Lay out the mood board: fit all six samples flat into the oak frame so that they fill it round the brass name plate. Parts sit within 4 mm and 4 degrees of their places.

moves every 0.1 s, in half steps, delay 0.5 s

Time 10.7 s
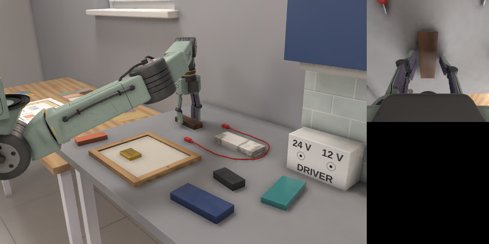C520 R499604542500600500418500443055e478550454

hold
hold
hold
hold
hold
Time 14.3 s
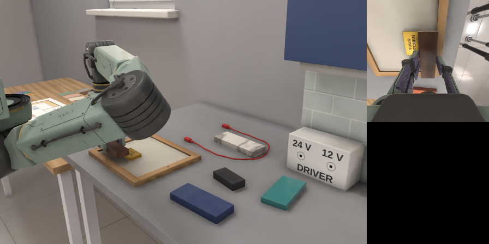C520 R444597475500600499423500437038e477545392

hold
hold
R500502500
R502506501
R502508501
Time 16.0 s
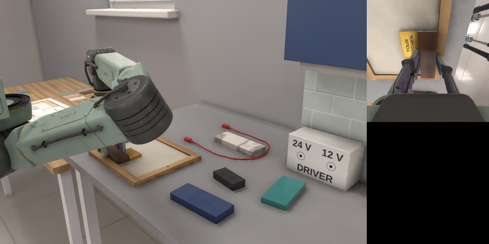C520 R444602475500600500423500436038e478548392

hold
R500498500
R500488500
R504474497500502500500
R519458490500506500500
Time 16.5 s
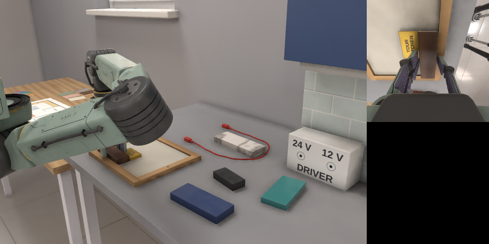C520 R444602475500600500423500436047e478548392

R540450481500512500527
R568460467499522502500
R588478455499532502500
R598494449500536500500
R603498449498538499500
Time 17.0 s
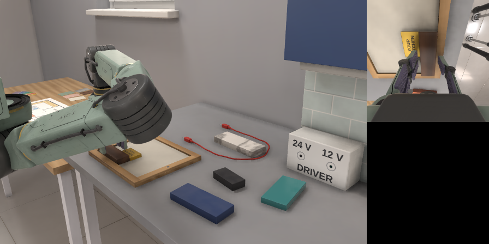C520 R446596474500600500421500438047e476546390

R603500449498538499500
R600502450499536497500
R604502447499536497500
R600502450498536499500
R600500450498538499500
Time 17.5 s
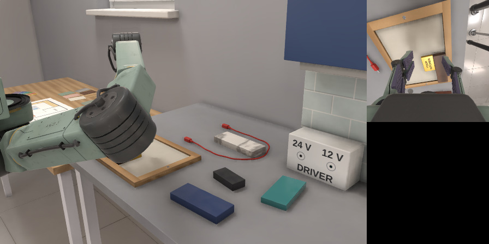C520 R467591463499600500408499461074e470550375

R603500449499538497500
R603500449499538497500
R602502451499536497500
R602502451499536497500
R600502450499536497500
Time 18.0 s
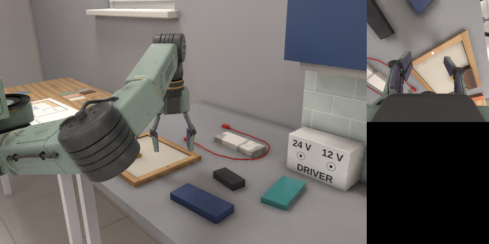C520 R497591449499600500400499497074e465552368

R603500449499538497500
R601502452499536497500
R602502451499536497500
R601506452497536496500
R592516457497532496500
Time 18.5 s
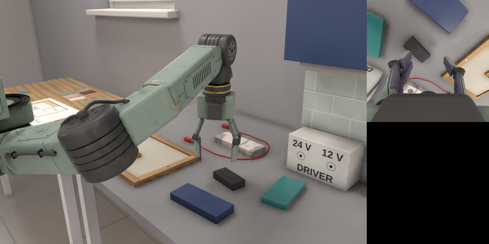C520 R521591437499600501404499527074e466552368

R574526465499526497500
R548530478499516497500
R523528492499508497500
R506516501
R502506501
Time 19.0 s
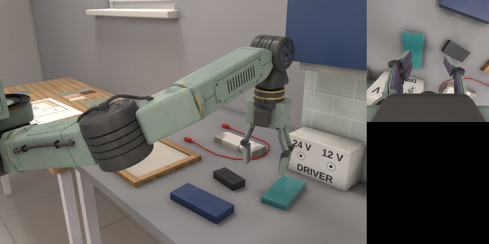C520 R548593423499600500418499557074e472553377

hold
hold
hold
hold
hold
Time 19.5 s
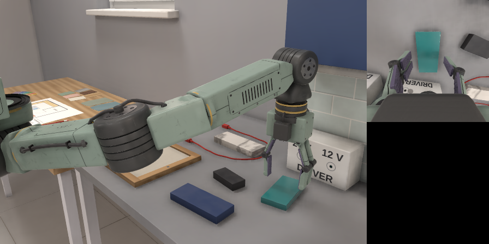C520 R552598421500600500422500562074e474555380

R499512502
R501524503
R502534501500498500500
R500532500
R500522500
R500510500
R500504500
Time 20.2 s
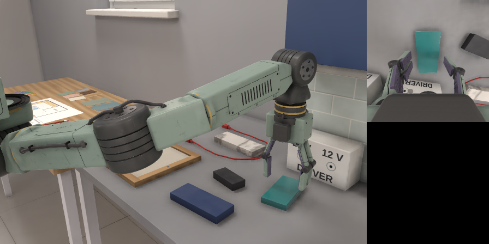C520 R552600421500600500422500562074e474556379

hold
hold
R500500500500500500491
R500502500
hold
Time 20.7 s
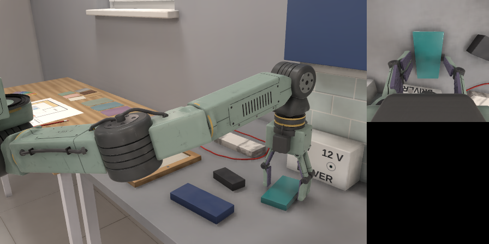C520 R553605421500600500421500561074e474559378

hold
R500500500500500500483
hold
hold
hold
hold
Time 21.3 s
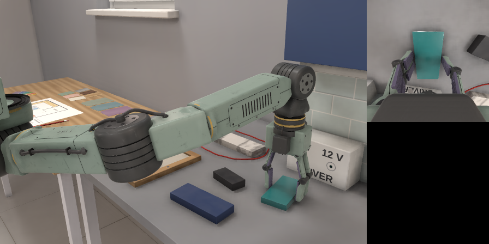C520 R553606421500600500421500561065e474559378

hold
hold
hold
R500488500
R499476502
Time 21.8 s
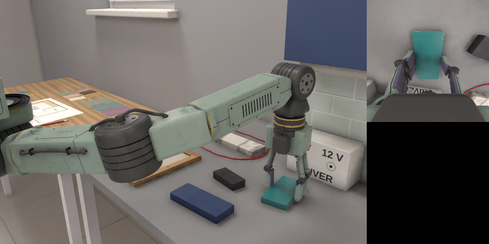C520 R553606421500600500421500561059e474559378

R491452504
R479436509500502500500
R452440522500504500500
R423460533499506502500
R406480542499508502500
R401490544499508502500
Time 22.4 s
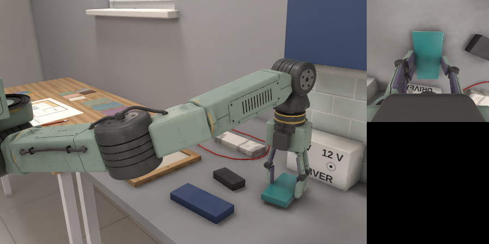C520 R551599422500600500421500561058e474557379

R401498544501508503500
R401500544501508503500
R401500544502508501500
R400498546502508501500
R400498546501508503500
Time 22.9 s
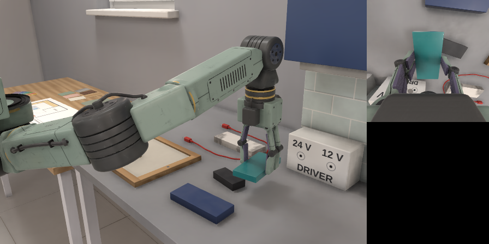C520 R533592430501600499424501566058e467550371

R401500544501506503500
R402500542501506503500
R401498544502508501500
R400502546501508503500
R404508543501508503500
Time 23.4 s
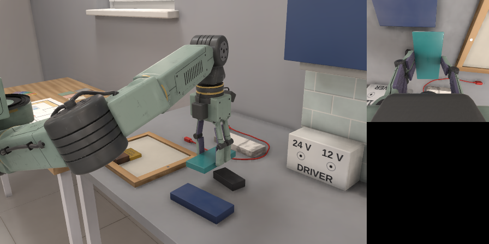C520 R507592441501600499429501571058e461547365

R418520537501506503500e508496511
R436530529502504501500e522526510
R461534517e524536506
R485526508502502501500e512524502
R496514503
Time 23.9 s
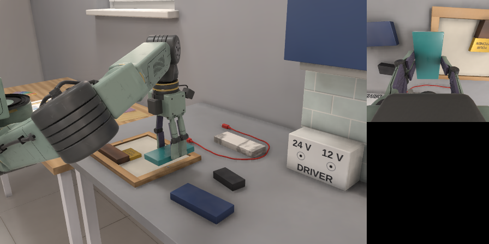C520 R481593453500600499434501575058e459542366

hold
hold
hold
hold
hold
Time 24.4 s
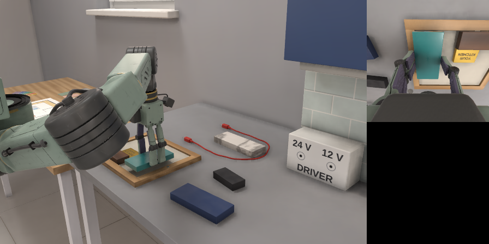C520 R472600457500600500436500577058e462547367

hold
R501504498
R503510499498500499500
R502512501
R500512500
R499508497
R499506497
R501504498
R501504498
